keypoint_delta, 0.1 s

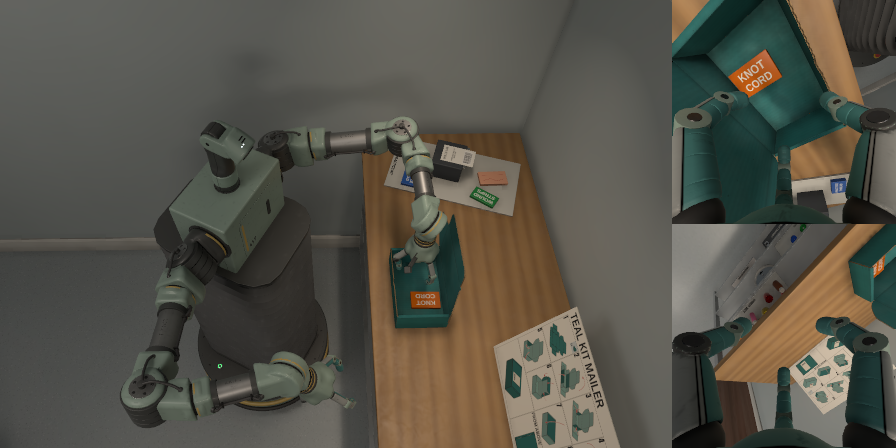R 1 1295 409, 44 88 15, 84 -47 28, 81, tips 0 -49 146, 42 24 147, -42 24 147. L 243 1374 797, 0 100 0, -100 0 3, 89, tips 0 53 146, 45 -26 146, -46 -26 146. Base. Camera 2356, 0 82 57, 100 0 0

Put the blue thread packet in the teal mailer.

R500499502496502498504498501t500499500i500500500m500501499 L495498579488500532512500468t500508500i508495500m492496500 B500500500
